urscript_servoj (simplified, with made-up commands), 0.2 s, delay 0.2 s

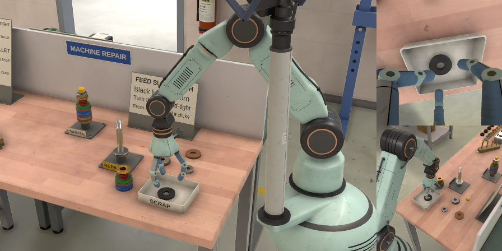R joints -47 29 110 2 41 -131, 282 348 65, -12 2 -99, -99 6 12, 55, tips 0 -17 133, 39 22 147, -39 22 147. Torso joints 308. Base. Camera -838 962 1000, 73 -46 -50, -52 -85 1
servoj([-0.8228, 0.5122, 1.9231, 0.0423, 0.7105, -2.2921])
rq_move(156)
set_thumb([0.000, -0.017, 0.133])
set_index([0.039, 0.022, 0.147])
set_middle([-0.039, 0.022, 0.147])
set_torso([0.308])
set_base([0.000, 0.000, 0.0000])

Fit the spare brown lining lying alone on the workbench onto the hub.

servoj([-0.8224, 0.5131, 1.9225, 0.0427, 0.7110, -2.2927])
rq_move(27)
set_thumb([0.000, -0.075, 0.149])
set_index([0.067, 0.039, 0.148])
set_middle([-0.066, 0.038, 0.148])
set_base([0.000, 0.000, -0.0001])
